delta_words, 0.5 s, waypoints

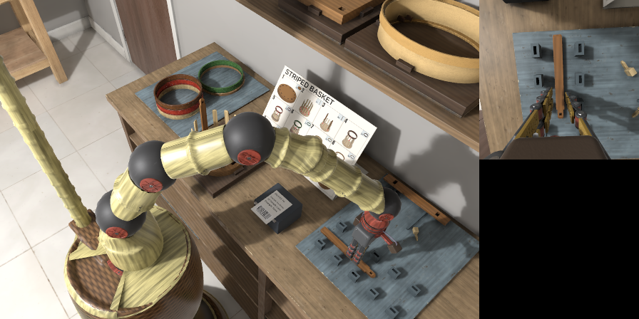R 323 1160 595, -3 100 4, 78 0 62, 28. Base. Camera 1223, -2 77 64, 100 3 0

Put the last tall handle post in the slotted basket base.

R left 4 down 18 away 6 tipaway 0 open 4
